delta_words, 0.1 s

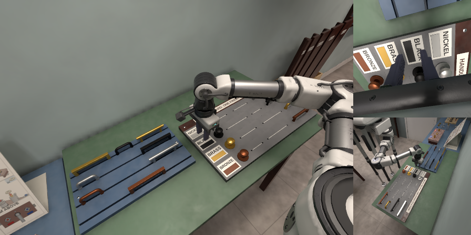R 58 520 415, 0 100 1, -53 -1 85, 30. Base. Camera 613, -6 71 70, 100 8 0

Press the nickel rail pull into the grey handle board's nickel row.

R left 51 near 15 ccw 1 B500500500
